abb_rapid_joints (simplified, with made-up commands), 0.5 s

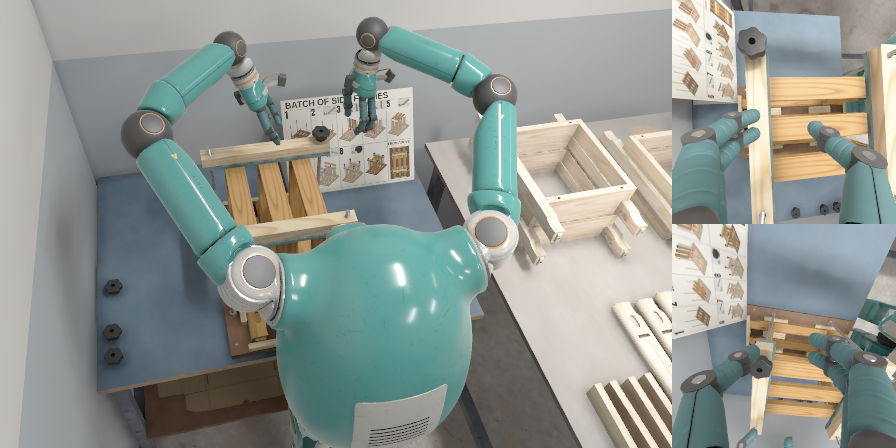R joints 114 49 -79 79 115 -95 -137, 491 -95 429, -2 8 -100, -98 -22 0, 53, tips 0 -36 146, 12 35 147, -12 35 147. L joints 119 59 -96 80 139 -80 36, 484 109 429, -12 -38 -92, -99 9 9, 52, tips 0 35 145, 12 -34 146, -12 -34 147. Torso joints 485. Base. Camera -586 288 1360, 62 -21 -76, -24 -97 7
T_ROB_R: MoveAbsJ [113.9,49.2,-79.5,78.6,115.3,-94.7,-137.0], v10, fine, tool0;
T_ROB_R: g_MoveTo 53.2;
T_ROB_R: Set_thumb [0.0,-35.6,145.6];
T_ROB_R: Set_index [11.5,34.7,146.6];
T_ROB_R: Set_middle [-11.5,34.8,147.1];
T_ROB_L: MoveAbsJ [119.1,58.5,-96.3,79.9,139.2,-80.1,36.5], v10, fine, tool0;
T_ROB_L: g_MoveTo 52.1;
T_ROB_L: Set_thumb [0.0,35.0,145.3];
T_ROB_L: Set_index [11.5,-33.9,146.4];
T_ROB_L: Set_middle [-11.5,-34.4,146.6];
Set_torso [485.5];
Set_base [0.0,0.0,0.0];

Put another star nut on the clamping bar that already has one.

T_ROB_R: MoveAbsJ [117.4,31.6,-80.8,58.7,112.3,-98.3,-147.1], v200, fine, tool0;
T_ROB_R: g_MoveTo 53.7;
T_ROB_R: Set_thumb [0.0,-35.4,145.7];
T_ROB_R: Set_index [11.5,34.5,146.7];
T_ROB_R: Set_middle [-11.5,35.2,147.1];
T_ROB_L: MoveAbsJ [122.6,71.2,-103.9,89.6,133.2,-87.3,45.6], v300, fine, tool0;
T_ROB_L: g_MoveTo 52.8;
T_ROB_L: Set_thumb [0.0,35.3,145.3];
T_ROB_L: Set_middle [-11.5,-35.2,146.6];
Set_base [0.1,0.2,0.0];
